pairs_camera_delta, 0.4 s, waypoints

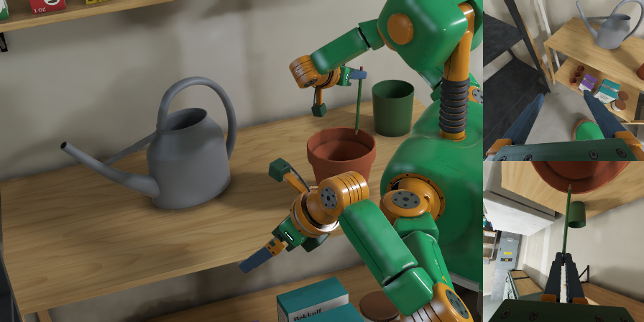R 266 -197 1795, 60 -7 80, -78 -29 56, 7. L 36 139 1254, -45 42 79, 60 -52 61, 80. Camera 1110, -9 -84 -53

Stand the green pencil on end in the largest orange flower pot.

R: position x=+3 y=+81 z=+44 rotation rx=-0.4 ry=-0.2 rz=+0.2 grip=-6 | L: position x=-1 y=+0 z=+1
